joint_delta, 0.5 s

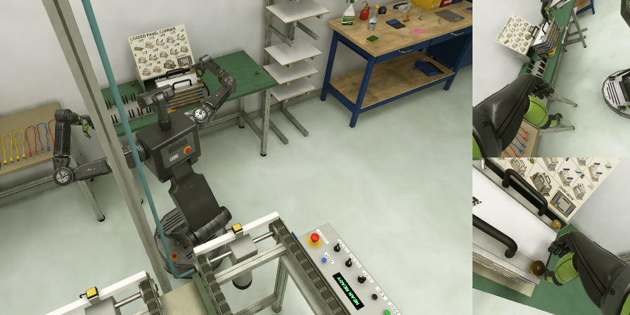R joints 111 76 -107 71 85 -57 14, 530 -586 1022, 1 -1 -100, 96 -29 1, 41, tips 12 20 124, 21 76 125, 4 77 125, -13 77 122, -27 79 109. L joints 72 69 -25 115 117 -99 -12, 340 273 1165, 0 0 -100, -43 90 0, 50, tips 15 -15 124, 21 -79 125, 4 -79 125, -13 -80 121, -28 -81 110. Torso joints 409. Base. Camera -1231 603 2442, 52 -45 -73, -66 -75 -1

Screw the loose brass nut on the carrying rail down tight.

R511541507595454478561505t503495501i500501500m500501500r500500500l500500500 L501499499499499500500499t500500500m500501500r500500500l500500500 B500500500
